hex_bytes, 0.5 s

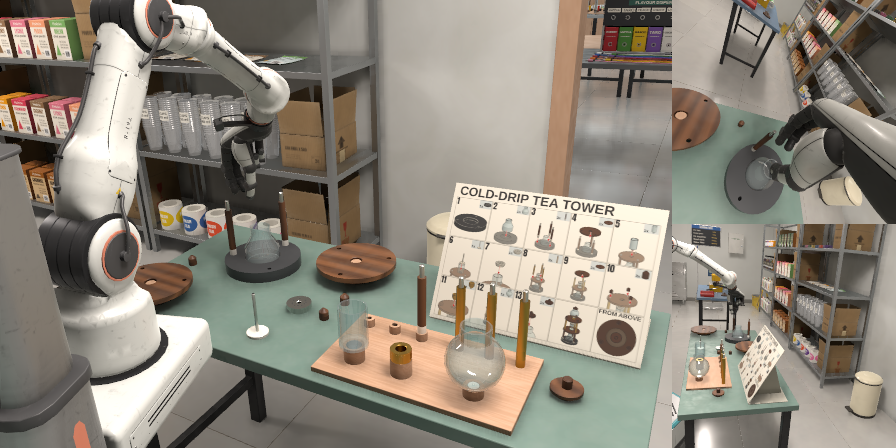R -252 502 1422, 1 100 3, -56 -2 83, 35, tips 21 38 176, 34 94 178, 9 94 178, -14 57 94, -30 56 84. Camera 731, -2 39 92, 100 5 0

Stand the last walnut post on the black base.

6BD2467D7811811803BE9800800800800800800800800800800800800800800800
